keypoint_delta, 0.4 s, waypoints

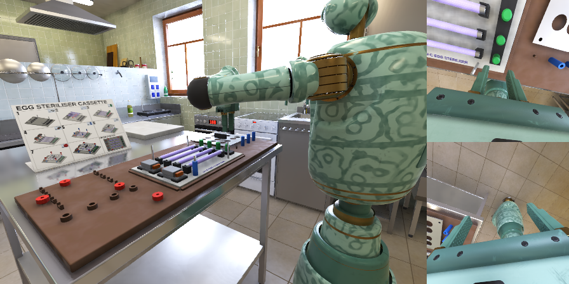R 482 111 1243, 0 100 -1, 100 0 -2, 110. L 58 179 887, 0 100 -1, 60 1 80, 35. Base. Camera 323, -1 26 97, 100 3 0

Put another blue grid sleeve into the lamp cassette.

R500500500501500500501500500 L580525645501499503501500503 B500500500
